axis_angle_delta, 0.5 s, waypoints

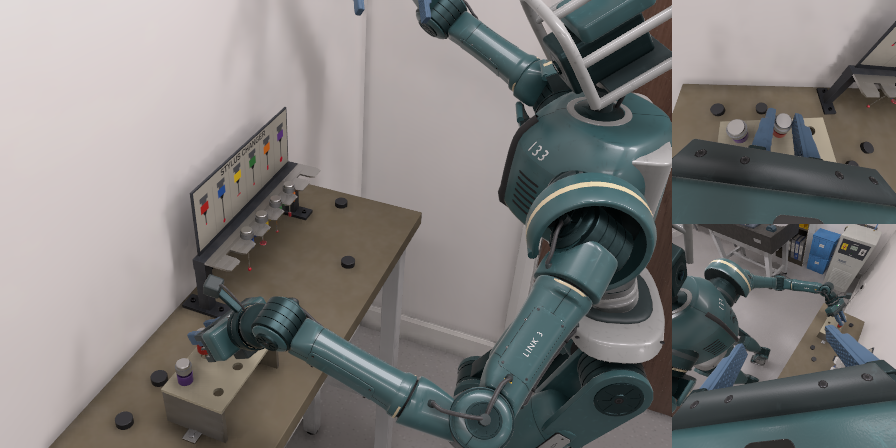R 378 -80 531, -21 77 -61, 89 41 21, 110. L 626 313 130, 71 -41 -57, -50 -86 0, 24. Base. Camera 285 1154 982, 12 -80 -59, -99 -15 1

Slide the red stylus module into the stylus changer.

right position: 0.0 0.0 0.0
left position: -0.4 -2.0 7.6; rotation: 0.36 -0.92 0.14 0.1; gripper: 0.0
